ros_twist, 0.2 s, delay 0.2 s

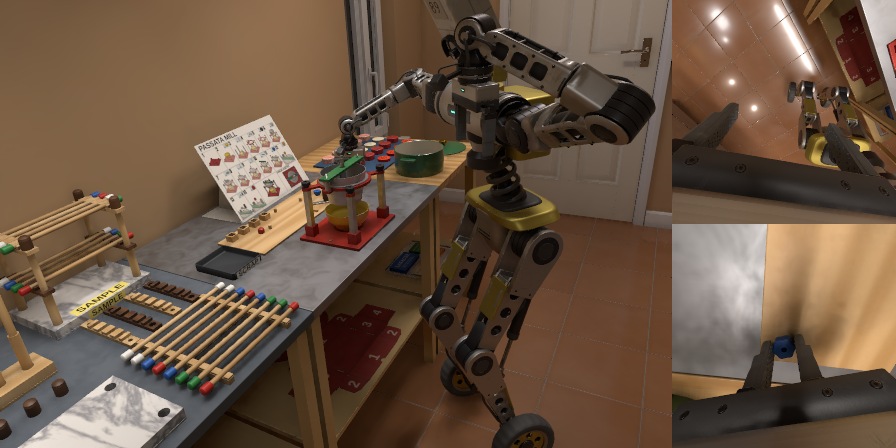R 247 -580 25, 0 0 -100, 89 -45 0, 27. L 240 300 391, 0 0 -100, -8 -100 0, 110. Base. Camera 762 1197 709, -21 -88 -43, -95 28 -10

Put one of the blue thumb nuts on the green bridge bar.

right_twist: {linear: {x: 0.009, y: 0.039, z: 0.110}, angular: {x: 0.00, y: 0.00, z: 0.48}}
right_gripper: {position: 0.000}
left_twist: {linear: {x: 0.000, y: 0.000, z: 0.000}, angular: {x: 0.00, y: 0.00, z: 0.00}}
left_gripper: {position: 0.110}
cmd_vel: {linear: {x: 0.000, y: 0.000}, angular: {z: 0.00}}
